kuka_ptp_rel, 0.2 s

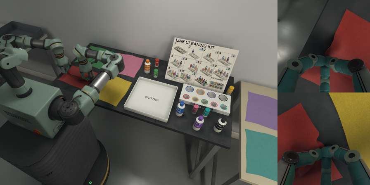R joints 96 15 -95 102 -120 109 22, 449 -21 25, 0 -7 -100, -87 -50 3, 0, tips 0 -8 143, 8 -2 142, 1 5 139. L joints 99 40 -99 114 -120 106 9, 452 191 26, 1 7 -100, 86 -50 -3, 1, tips 0 8 143, 6 0 142, -11 -4 144. Torso joints 241. Base. Camera -285 -673 946, 61 22 -76, 35 -94 0

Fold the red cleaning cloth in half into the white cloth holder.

R: PTP_REL {A1 1.02, A2 0.05, A3 0.35, A4 -0.14, A5 0.79, A6 0.59, A7 -0.52}
R: GRIP(17.9)
L: PTP_REL {A1 1.08, A2 -0.04, A3 0.29, A4 -0.22, A5 0.77, A6 0.82, A7 -0.67}
L: GRIP(18.9)
